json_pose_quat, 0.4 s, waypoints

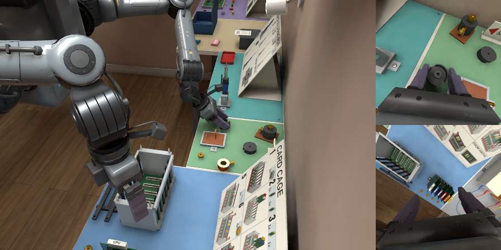R 415 -402 330, 4 0 -100, 76 -65 3, 94. L 545 216 22, 66 15 -73, 21 -98 -1, 49. Base. Camera 625 -726 825, -18 73 -66, 98 21 -3
{"right": {"position": [0.415, -0.402, 0.330], "rotation": [0.007, 0.908, 0.419, 0.019], "gripper": 0.094}, "left": {"position": [0.545, 0.216, 0.022], "rotation": [0.041, -0.926, -0.098, -0.363], "gripper": 0.049}, "base": [0.000, 0.000, 0.000]}

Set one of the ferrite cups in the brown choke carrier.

{"left": {"position": [0.542, 0.202, 0.067], "rotation": [-0.001, -0.931, 0.008, -0.365], "gripper": 0.045}}
